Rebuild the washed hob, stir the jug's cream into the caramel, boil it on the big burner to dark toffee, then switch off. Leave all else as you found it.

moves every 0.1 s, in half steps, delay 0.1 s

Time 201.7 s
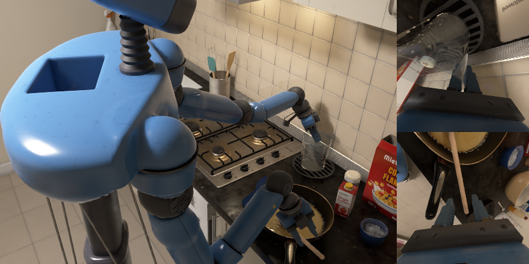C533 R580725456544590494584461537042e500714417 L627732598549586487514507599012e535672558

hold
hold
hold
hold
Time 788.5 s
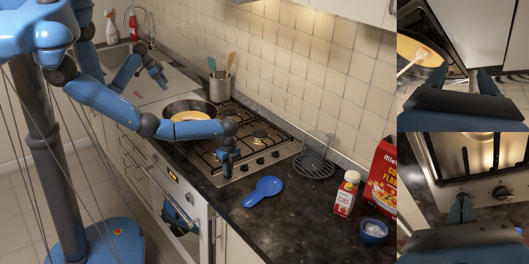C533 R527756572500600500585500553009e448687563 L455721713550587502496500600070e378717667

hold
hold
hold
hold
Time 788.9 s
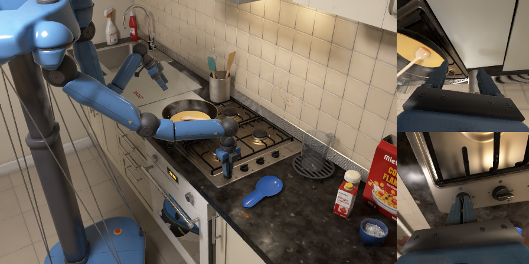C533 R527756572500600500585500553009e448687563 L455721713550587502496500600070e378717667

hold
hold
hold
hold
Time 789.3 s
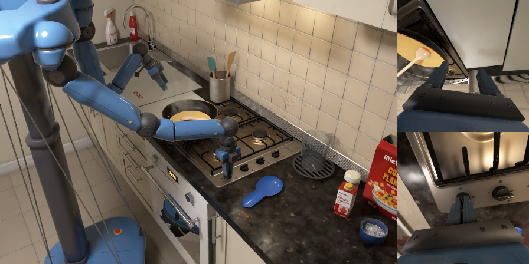C533 R527756572500600500585500553009e448687563 L455721713550587502496500600070e378717667

hold
hold
hold
hold
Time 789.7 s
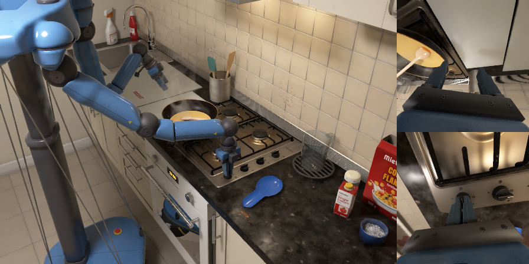C533 R527756572500600500585500553009e448687563 L455721713550587502496500600070e378717667

hold
hold
hold
hold
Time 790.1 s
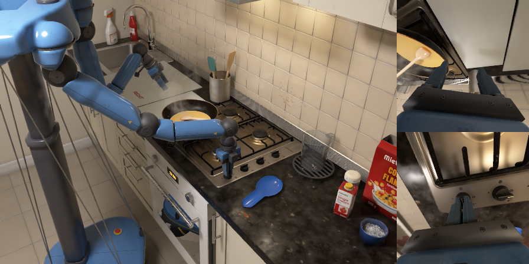C533 R527756572500600500585500553009e448687563 L455721713550587502496500600070e378717667

hold
hold
hold
hold
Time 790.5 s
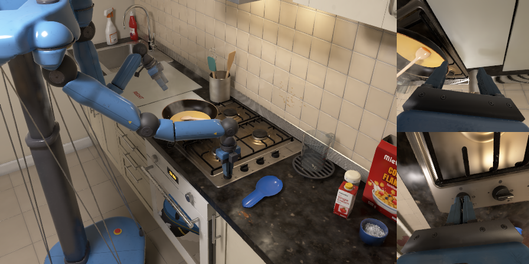C533 R527756572500600500585500553009e448687563 L455721713550587502496500600070e378717667

hold
hold
hold
hold
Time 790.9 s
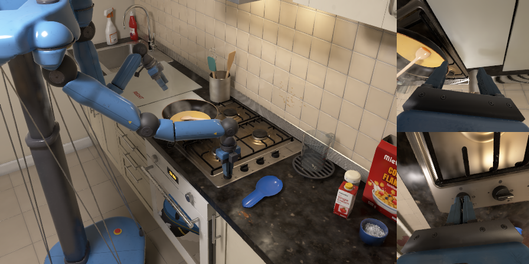C533 R527756572500600500585500553009e448687563 L455721713550587502496500600070e378717667

hold
hold
hold
hold
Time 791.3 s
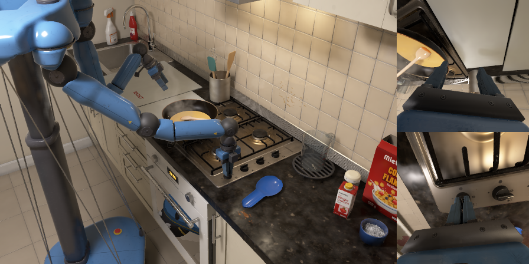C533 R527756572500600500585500553009e448687563 L455721713550587502496500600070e378717667

hold
hold
hold
hold
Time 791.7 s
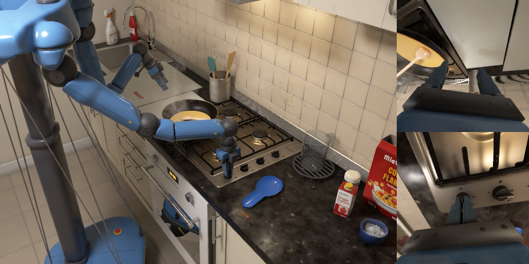C533 R527756572500600500585500553009e448687563 L455721713550587502496500600070e378717667

hold
hold
hold
hold
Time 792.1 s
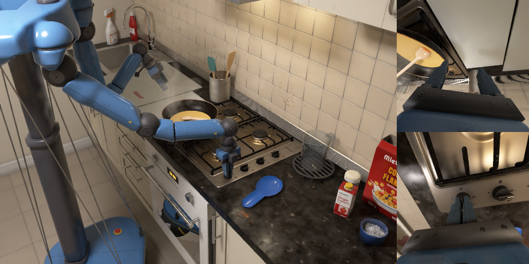C533 R527756572500600500585500553009e448687563 L455721713550587502496500600070e378717667

hold
hold
hold
hold
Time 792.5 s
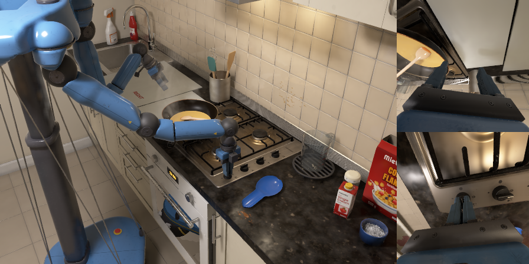C533 R527756572500600500585500553009e448687563 L455721713550587502496500600070e378717667

hold
hold
hold
hold
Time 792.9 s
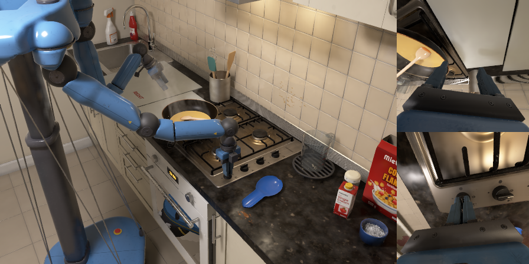C533 R527756572500600500585500553009e448687563 L455721713550587502496500600070e378717667

hold
hold
hold
hold
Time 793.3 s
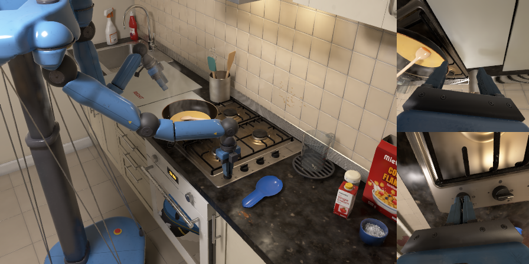C533 R527756572500600500585500553009e448687563 L455721713550587502496500600070e378717667

hold
hold
hold
hold
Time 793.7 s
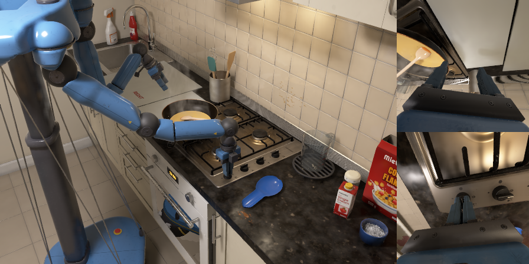C533 R527756572500600500585500553009e448687563 L455721713550587502496500600070e378717667

hold
hold
hold
hold
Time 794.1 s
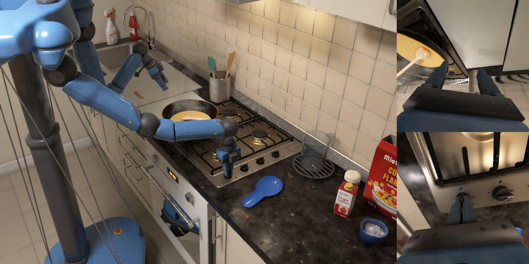C533 R527756572500600500585500553009e448687563 L455721713550587502496500600070e378717667

hold
hold
hold
hold
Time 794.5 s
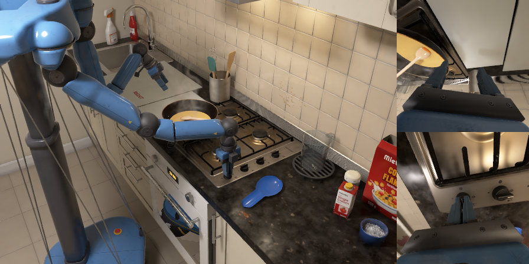C533 R527756572500600500585500553009e448687563 L455721713550587502496500600070e378717667

hold
hold
hold
hold
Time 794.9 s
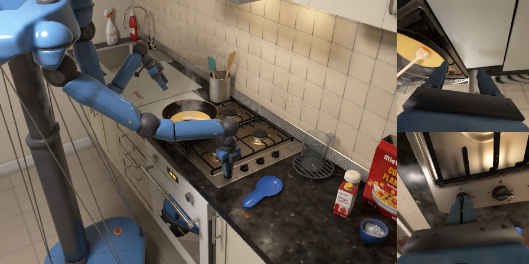C533 R527756572500600500585500553009e448687563 L455721713550587502496500600070e378717667

hold
hold
hold
hold
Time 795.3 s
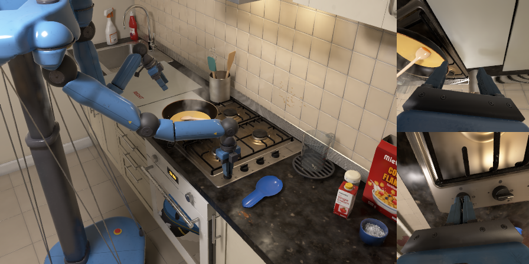C533 R527756572500600500585500553009e448687563 L455721713550587502496500600070e378717667

hold
hold
hold
hold
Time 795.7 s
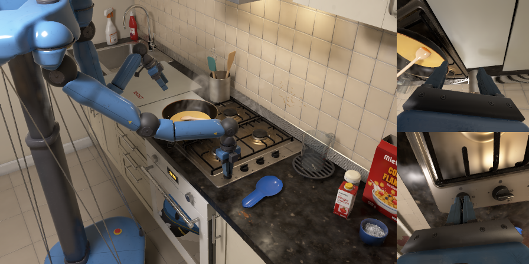C533 R527756572500600500585500553009e448687563 L455721713550587502496500600070e378717667

hold
hold
hold
hold
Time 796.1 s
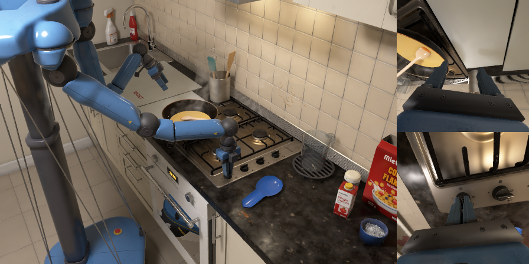C533 R527756572500600500585500553009e448687563 L455721713550587502496500600070e378717667

hold
hold
hold
hold
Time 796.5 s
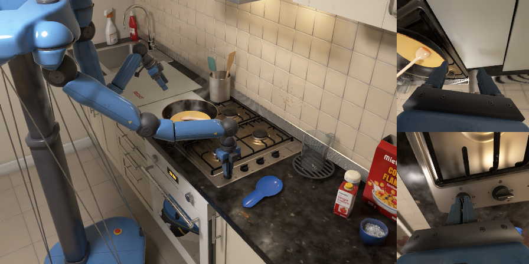C533 R527756572500600500585500553009e448687563 L455721713550587502496500600070e378717667

hold
hold
hold
hold
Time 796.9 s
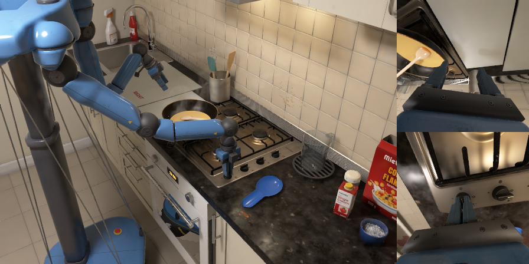C533 R527756572500600500585500553009e448687563 L455721713550587502496500600070e378717667

hold
hold
hold
hold
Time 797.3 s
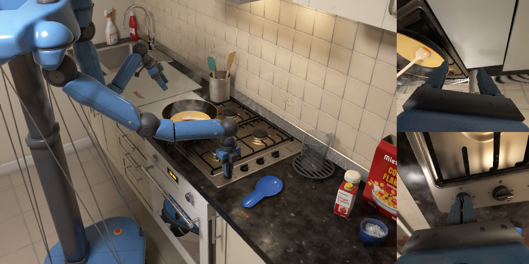C533 R527756572500600500585500553009e448687563 L455721713550587502496500600070e378717667

hold
hold
hold
hold
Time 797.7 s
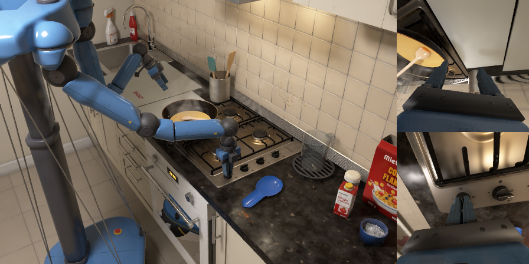C533 R527756572500600500585500553009e448687563 L455721713550587502496500600070e378717667

hold
hold
hold
hold
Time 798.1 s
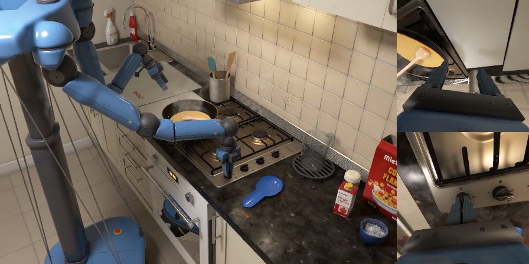C533 R527756572500600500585500553009e448687563 L455721713550587502496500600070e378717667

hold
hold
hold
hold
